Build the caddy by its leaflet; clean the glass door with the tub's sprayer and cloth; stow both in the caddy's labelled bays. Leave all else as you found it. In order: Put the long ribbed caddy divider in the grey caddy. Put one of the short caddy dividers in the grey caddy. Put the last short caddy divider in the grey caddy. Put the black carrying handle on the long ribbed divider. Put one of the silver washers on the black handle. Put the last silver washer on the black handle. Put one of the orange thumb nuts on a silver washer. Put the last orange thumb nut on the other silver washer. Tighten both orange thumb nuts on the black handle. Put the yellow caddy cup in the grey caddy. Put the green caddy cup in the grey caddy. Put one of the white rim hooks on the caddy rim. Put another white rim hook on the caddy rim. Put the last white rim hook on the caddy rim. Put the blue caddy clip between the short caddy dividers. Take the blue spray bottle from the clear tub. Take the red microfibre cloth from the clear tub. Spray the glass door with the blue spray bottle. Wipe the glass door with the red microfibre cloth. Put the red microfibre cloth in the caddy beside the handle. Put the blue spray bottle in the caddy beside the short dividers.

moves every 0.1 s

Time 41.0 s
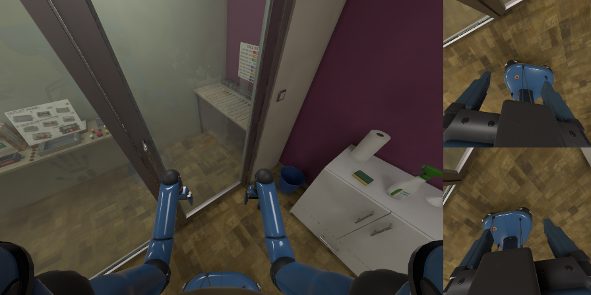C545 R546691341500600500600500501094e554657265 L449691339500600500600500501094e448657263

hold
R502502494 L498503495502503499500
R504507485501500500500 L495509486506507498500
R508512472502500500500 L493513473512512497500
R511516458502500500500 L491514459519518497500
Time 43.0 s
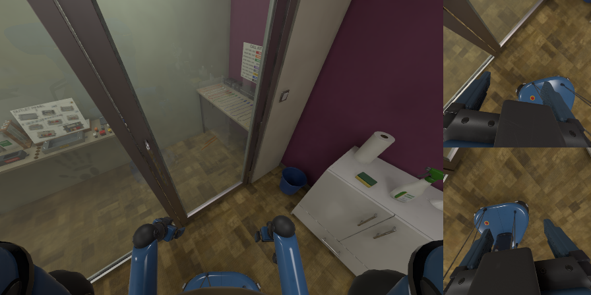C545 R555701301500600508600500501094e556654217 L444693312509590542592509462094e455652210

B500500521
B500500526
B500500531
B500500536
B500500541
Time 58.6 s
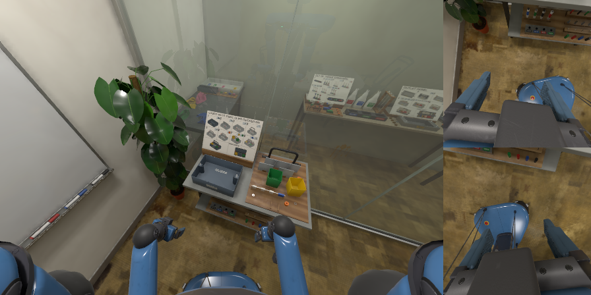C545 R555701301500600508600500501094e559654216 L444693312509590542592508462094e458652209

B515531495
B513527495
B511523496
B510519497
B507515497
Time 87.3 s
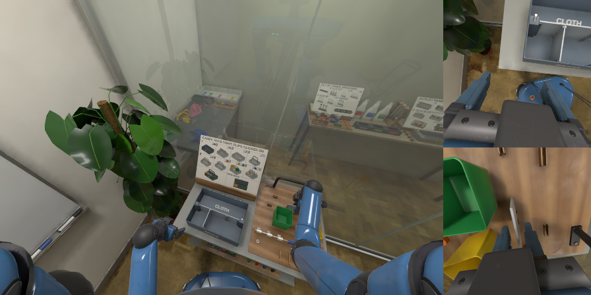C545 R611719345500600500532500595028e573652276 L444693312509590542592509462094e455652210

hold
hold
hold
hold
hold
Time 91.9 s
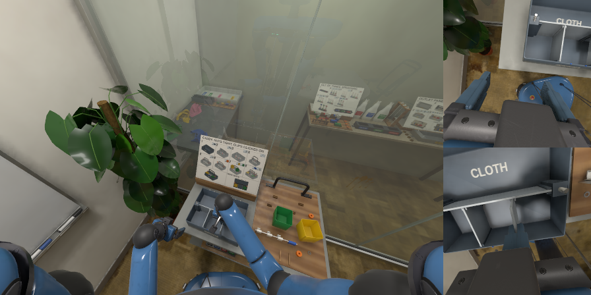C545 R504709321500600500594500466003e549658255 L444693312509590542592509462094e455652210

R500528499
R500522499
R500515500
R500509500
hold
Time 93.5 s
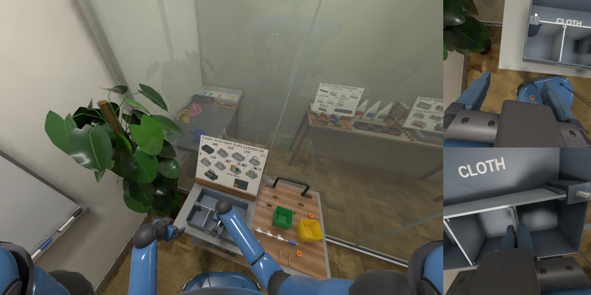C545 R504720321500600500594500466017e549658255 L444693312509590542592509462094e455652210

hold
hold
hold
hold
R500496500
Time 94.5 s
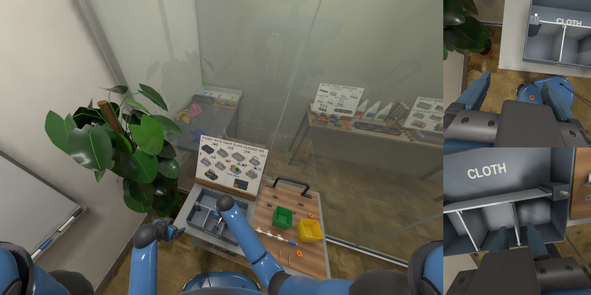C545 R506710322500600501595500469036e550658255 L444693312509590542592509462094e455652210

R528493516502488499500
R541493522503483499500
R550492526504480498500
R553492528504479497500
R552492528504478497500
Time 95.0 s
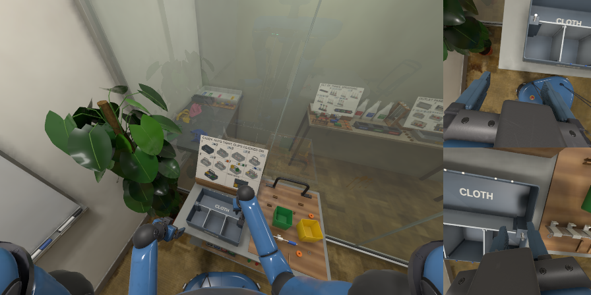C545 R530706335502600507600498503036e552658255 L444693312509590542592509462094e455652210

R552492528504478497500
R552492529504478497500
R553492529504478497500
R553493528504479497500
R553494528504479495500
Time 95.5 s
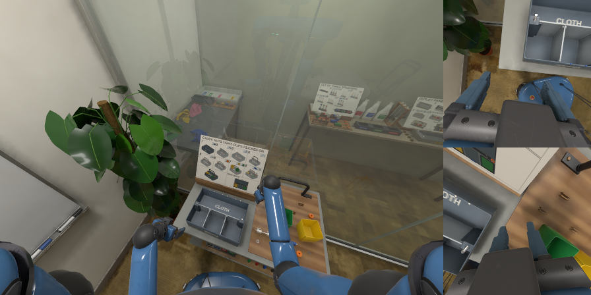C545 R559702351501599515590492543036e556657262 L444693312509590542592509462094e455652210

R553495528503478494500
R553496529503478493500
R554497529503479493500
R553497529503479492500
R553497529503479492500
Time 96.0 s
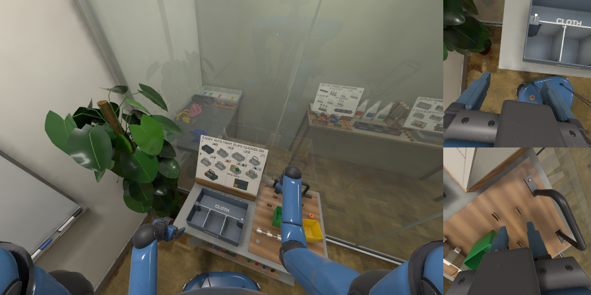C545 R588700366506597521564480574036e563653276 L444693312509590542592509462094e455652210

R553497528502479492500
R552497527502480493500
R546497525503482494500
R537497521502485495500
R525498514501490496500
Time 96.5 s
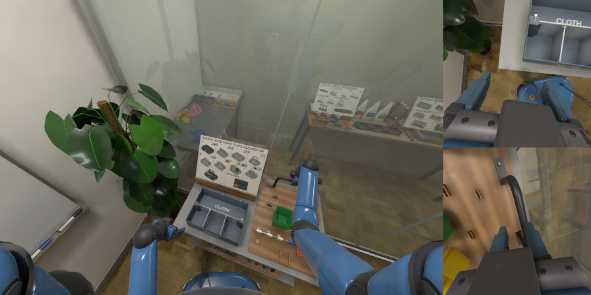C545 R612699379508596527533472590036e574645289 L444693312509590542592509462094e455652210

R514498508501494497500
R505499503
hold
hold
hold
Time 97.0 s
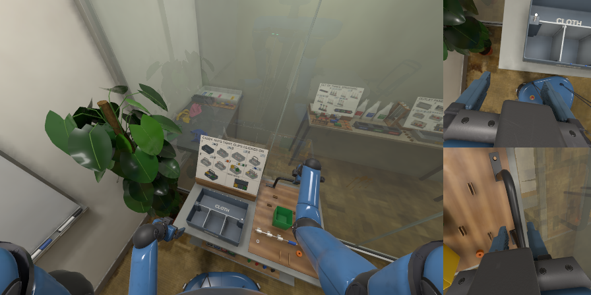C545 R615699381509596528530471591036e577644291 L444693312509590542592509462094e455652210

R501506502
R502513504
R502516505
R502517505
R501515504
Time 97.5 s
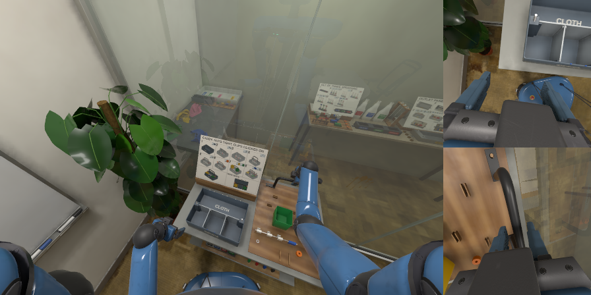C545 R616706383509596527530471591036e577642294 L444693312509590542592509462094e455652210

R501510503
R500505502
hold
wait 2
R500499499500500500464
hold
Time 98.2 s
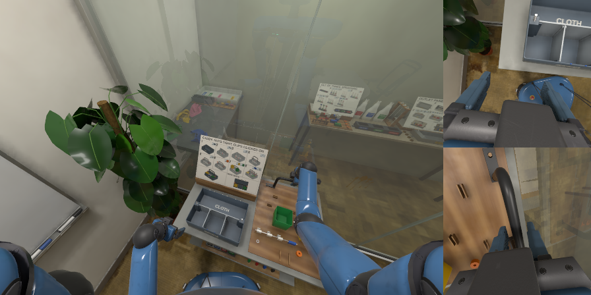C545 R616708383509596528530471591036e578641295 L444693312509590542592509462094e455652210

R500500500
hold
hold
hold
R500498500
R500490500
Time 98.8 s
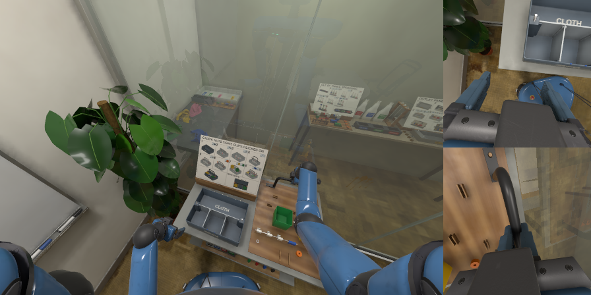C545 R616708383509596528530471591016e578641295 L444693312509590542592509462094e455652210

R500482499
R497480495
R493480489
R485478478
R478476468
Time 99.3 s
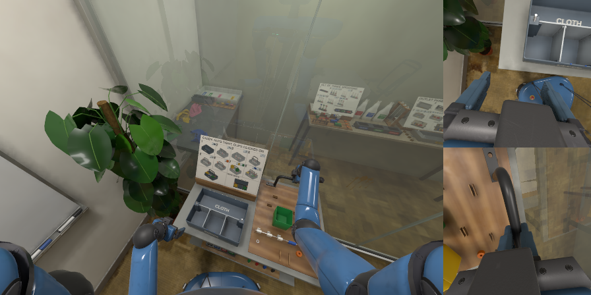C545 R612697378509596528530471591016e575646288 L444693312509590542592509462094e455652210

R474474461
R471472458
R470472457
R470472458
R466475461
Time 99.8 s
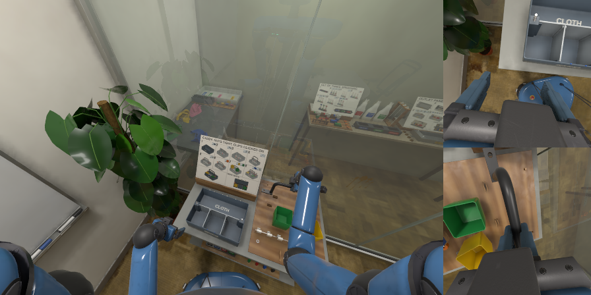C545 R597682356510595528530470591016e565655269 L444693312509590542592509462094e455652210

R460479466499501500500
R452486475
R445493483
R442499490
R441503496500500501500
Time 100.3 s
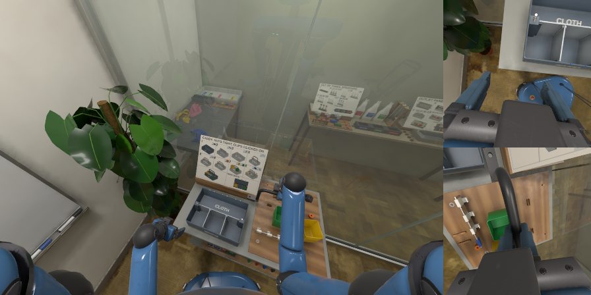C545 R571676343510596528531470590016e557658257 L444693312509590542592509462094e455652210

R440505498
R440504498500500501500
R440504497
R440503497
R440503497499501501500
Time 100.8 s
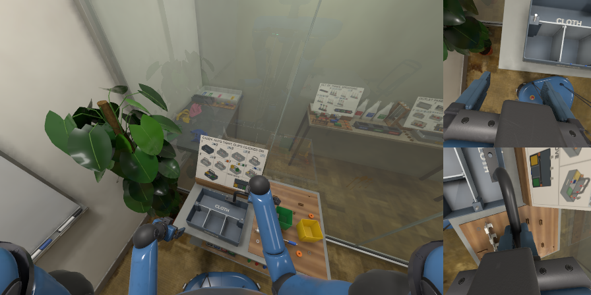C545 R538678341510596528531471590016e552658256 L444693312509590542592509462094e455652210

R440504497
R440504497
R440503498
R446503498
R454503498
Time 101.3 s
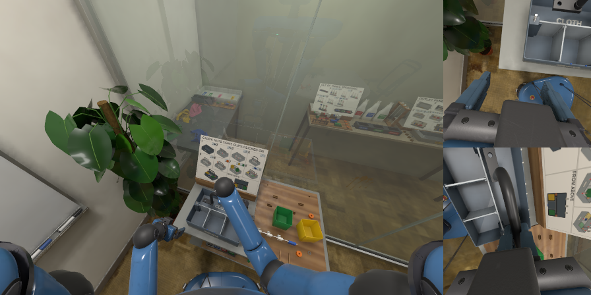C545 R507680339510596527533471590016e543656263 L444693312509590542592509462094e455652210

R467502498
R479501499
R490500500
hold
hold
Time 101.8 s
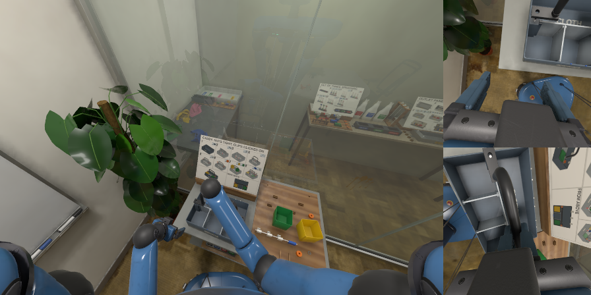C545 R497681338510596527532472590016e539655266 L444693312509590542592509462094e455652210

R500500500
R499502500
R499504500
R500506500
R500506500
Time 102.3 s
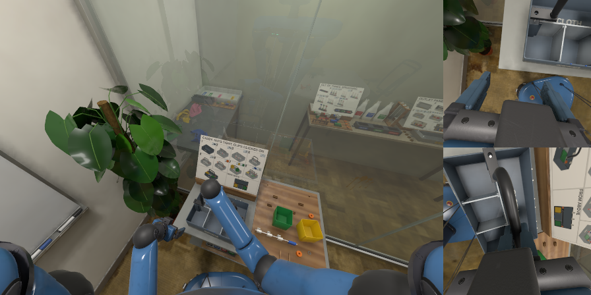C545 R497682339510596527532472590016e539655266 L444693312509590542592509462094e455652210

R500505500
hold
hold
hold
R500504499
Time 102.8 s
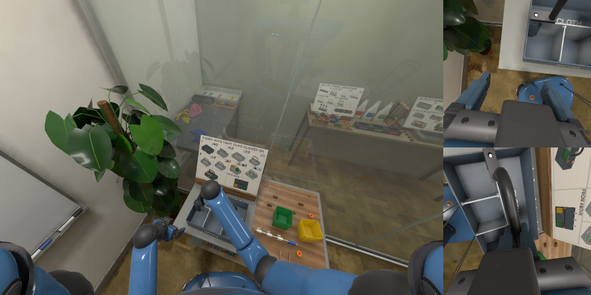C545 R497684339510596527533472590016e539655265 L444693312509590542592509462094e455652210

R500508499
R501509500
R500508500500500500500
R500505500
hold
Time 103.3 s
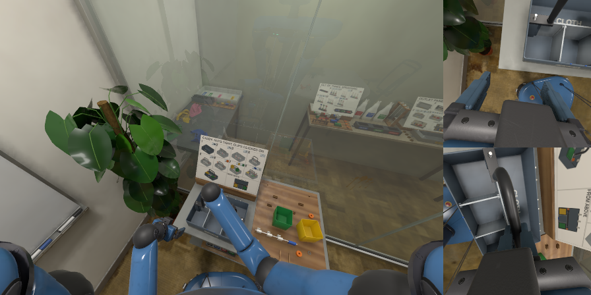C545 R497688339510596527533471590016e540655264 L444693312509590542592509462094e455652210

hold
R500499500
hold
hold
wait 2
R500500500500500500510
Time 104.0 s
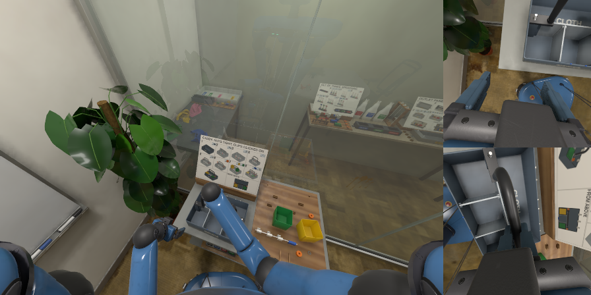C545 R497688339510596527533472590016e540655264 L444693312509590542592509462094e455652210

R500500500500500500508
hold
hold
hold
hold
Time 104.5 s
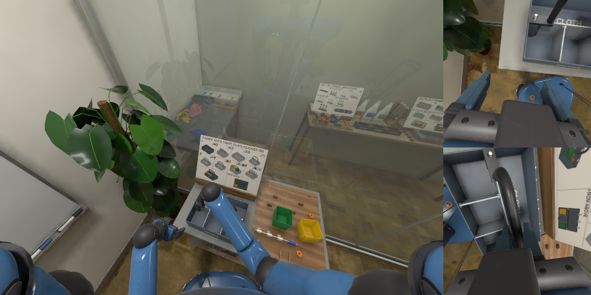C545 R497688339510596527533472590024e540655264 L444693312509590542592509462094e455652210

R500498500
R500490500
R500482499
R501479498500501500500
R505483494501504501500
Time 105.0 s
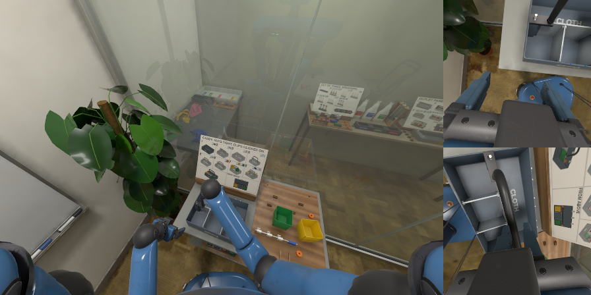C545 R497680338510596527534471590024e539655266 L444693312509590542592509462094e455652210

R511491484502508504500
R519500473502513507500
R529508465501519510500
R536515462500523510500
R541525468497523508500
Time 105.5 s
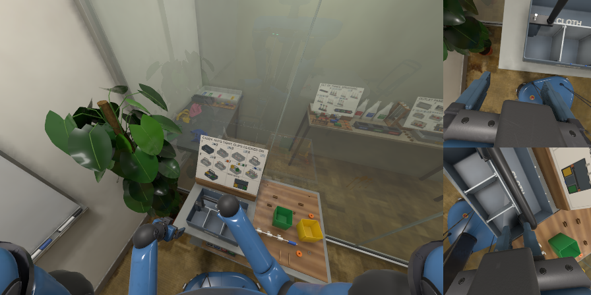C545 R511684322504596526565477573024e552659250 L444693312509590542592509462094e455652210

R542533476494521506500
R541538482493521504500
R541540484492520503500
R541540484492519503500
R541539484493519503500
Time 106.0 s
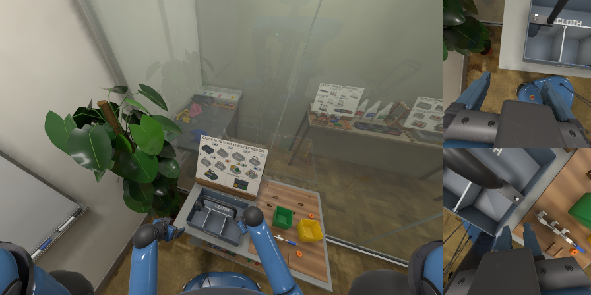C545 R535705312503599511589492545024e561658233 L444693312509590542592508462094e455652210

R540537484493519503500
R537536485493518503500
R529536488495514502500
R519533493497509501500
R510525497498504500500
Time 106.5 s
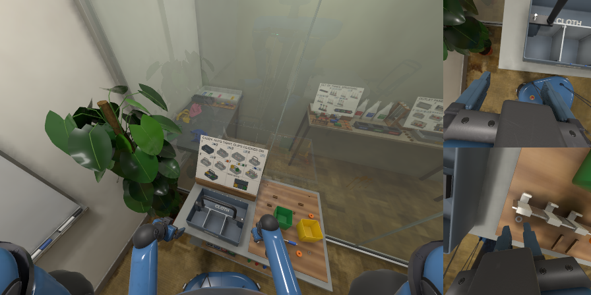C545 R550725306500600500598500520024e558657226 L444693312509590542592509462094e455652210

R503517499
R500508500
hold
hold
R500501500
R501509500
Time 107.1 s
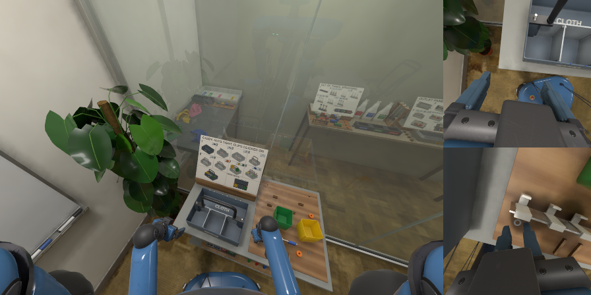C545 R551728306500600500598500521024e557657227 L444693312509590542592509462094e455652210

R501516501
R500517502
R500514501
R500508500
hold
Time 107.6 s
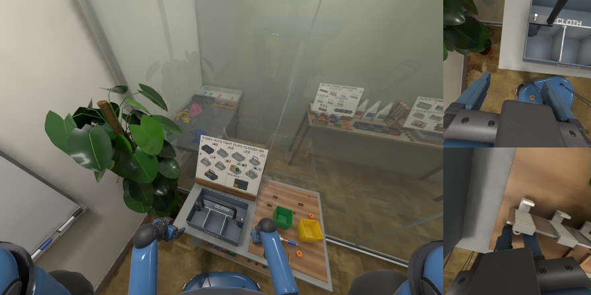C545 R551735306500600500598500521024e557657229 L444693312509590542592509462094e455652210

hold
R500501500500500500488
hold
hold
hold
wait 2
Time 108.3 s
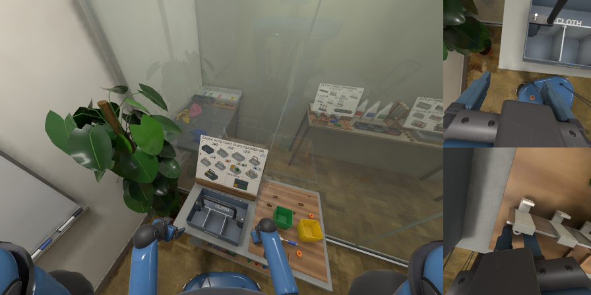C545 R551735306500600500598500521021e557657229 L444693312509590542592509462094e455652210

hold
hold
R500494500
R500483500
R498469501
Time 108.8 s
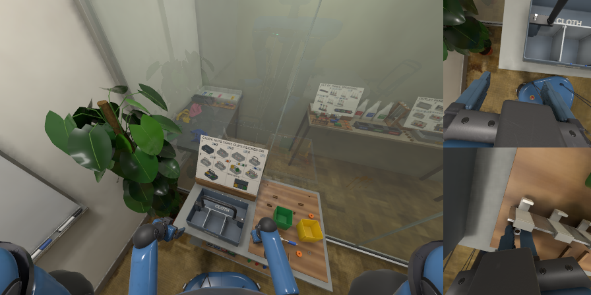C545 R551732306500600500598500521015e557657228 L444693312509590542592509462094e455652210

R494458502501499500500
R484455506502497501500
R471460511503493502500
R460464515504491502500
R453464518505490503500
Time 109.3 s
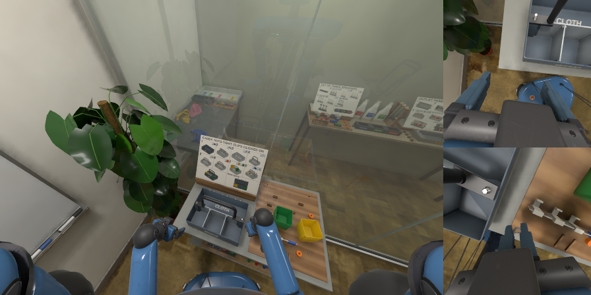C545 R539710311498600505596500529015e560657231 L444693312509590542592509462094e455652210

R449464519505489503500
R449464519505489503500
R449463519505489503500
R449463519505488504500
R448463519506489504500
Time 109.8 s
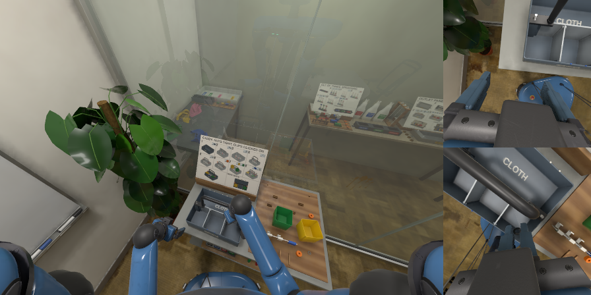C545 R512690321491599514587501549015e555659247 L444693312509590542592509462094e455652210

R449464519506489503500
R449468521504488502500
R448475524501488500500
R449487528498488497500
R452502533494487494500
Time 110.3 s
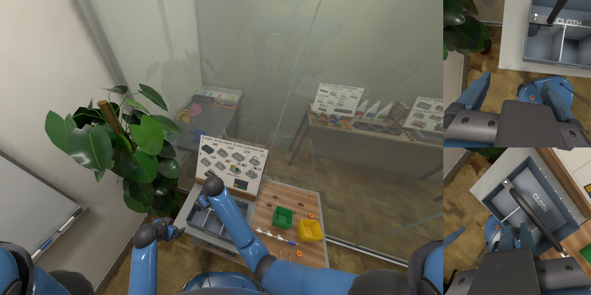C545 R483676333487598516575499567015e536654269 L444693312509590542592509462094e455652210

R458512534492488493500
R465517532492490492500
R473522526493492493500
R482530517495494495500
R491539509497497498500
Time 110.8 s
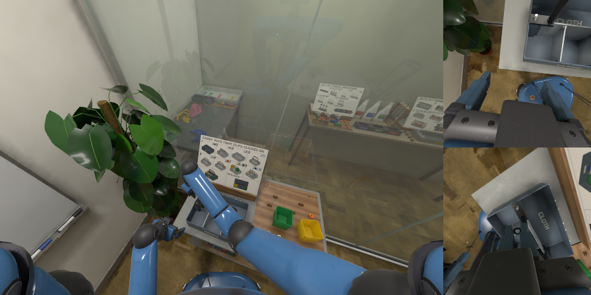C545 R465686348500600501561500579015e518639288 L444693312509590542592509462094e456652209

R497545504
R501542501501500500500
R502531500
R501519499
R501508500
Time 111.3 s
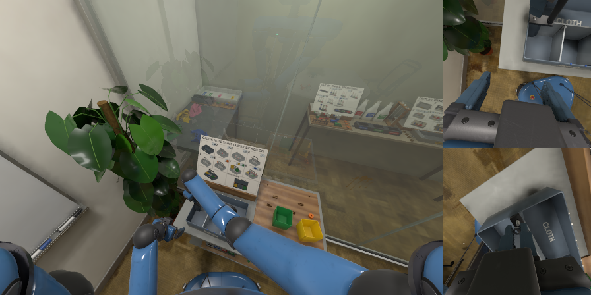C545 R464705349500600500561500580015e517637290 L444693312509590542592509462094e455652210

hold
hold
hold
R500503500
R500506501
